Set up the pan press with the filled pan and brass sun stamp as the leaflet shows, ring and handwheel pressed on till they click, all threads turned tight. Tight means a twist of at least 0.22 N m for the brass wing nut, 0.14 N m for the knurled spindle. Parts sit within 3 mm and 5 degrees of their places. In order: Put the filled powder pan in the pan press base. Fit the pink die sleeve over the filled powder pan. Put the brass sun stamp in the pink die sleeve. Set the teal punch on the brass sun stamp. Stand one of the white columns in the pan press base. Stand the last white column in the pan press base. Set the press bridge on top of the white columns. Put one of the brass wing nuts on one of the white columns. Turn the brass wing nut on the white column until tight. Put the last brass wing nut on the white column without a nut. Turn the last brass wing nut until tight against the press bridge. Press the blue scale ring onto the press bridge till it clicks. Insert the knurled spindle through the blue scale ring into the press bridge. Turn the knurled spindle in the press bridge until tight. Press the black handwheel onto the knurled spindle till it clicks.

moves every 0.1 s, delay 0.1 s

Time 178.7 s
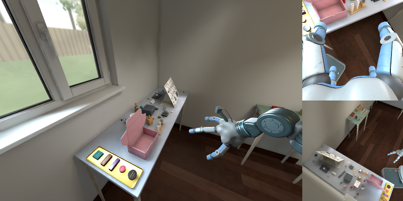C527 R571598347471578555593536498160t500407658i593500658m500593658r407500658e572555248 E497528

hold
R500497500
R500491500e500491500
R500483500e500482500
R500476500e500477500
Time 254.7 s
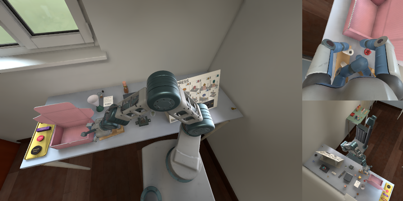C554 R418665313443581510518500598034t500474657i539500658m500526658r524500598e507562305 E494554

R501514500
R500507500
hold
hold
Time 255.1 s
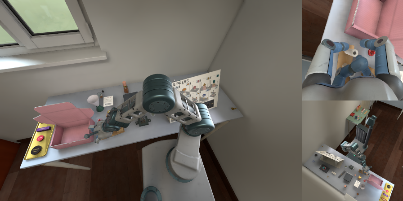C554 R418669313443581510518500598034t500474657i539500658m500526658r524500598e505564305 E494554

hold
Rt500508500m500495501
hold
Rm500495501
Rm500495500
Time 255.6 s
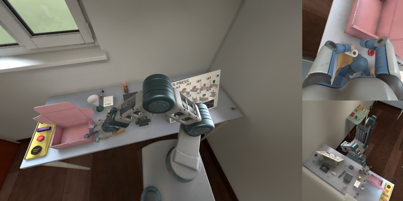C554 R418669313443581510518500598022t500481657i539500658m500522659r524500598e505564305 E494554

Rt500501500m500495500
Rm500494500
Rm500494499
Rt500501500m500494499
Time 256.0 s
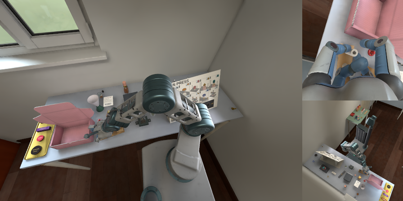C554 R418669313443581510518500598017t500481658i539500658m500517659r524500598e505564305 E494554

Rt500502500m500493499
Rt500503499m500492498
Rt500505499m500490496
Rt500506498m500488495
Rt500507497
hold
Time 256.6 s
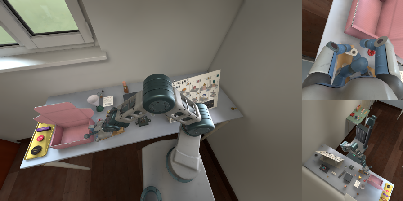C554 R418669313443581510518500598015t500481659i539500658m500516660r524500598e505564305 E494554

hold
hold
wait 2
R500491500
R500480500
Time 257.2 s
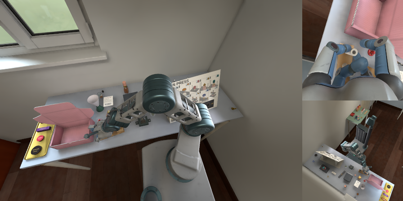C554 R418668313443581510518500598015t500482658i539500658m500516660r524500598e506563305 E494554

R500465500500502500500
R502457502498504499500
R510462509495509496500
R520473518493514494500
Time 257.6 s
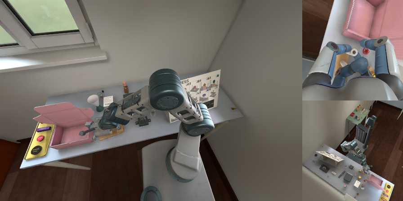C554 R420653315445583511525503597015t500482658i539500658m500516660r524500598e514556305 E494554

R528481524493516493500
R532485526493517493500
R534487528493518493500
R534488529494518494500
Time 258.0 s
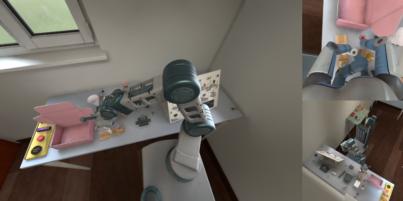C554 R433646325456589514548510587015t500482658i539500658m500516660r524500598e524552308 E494554

R534488528494518494500
R534488528495518493500
R533488528496518493500
R533487529496518494500
